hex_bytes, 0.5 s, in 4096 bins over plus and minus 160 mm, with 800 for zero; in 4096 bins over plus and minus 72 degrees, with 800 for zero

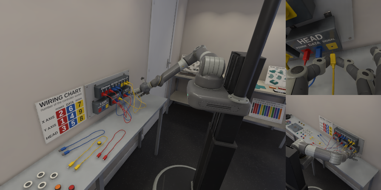R -52 573 1304, -78 57 25, 50 34 80, 6, tips 0 -17 174, 30 95 177, 0 12 177, -30 95 177. Base. Camera 1523, 2 41 91, 100 -6 0

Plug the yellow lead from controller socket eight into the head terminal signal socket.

80E7F983D7F488080BFFF800800800800800800800800800800800800800800800
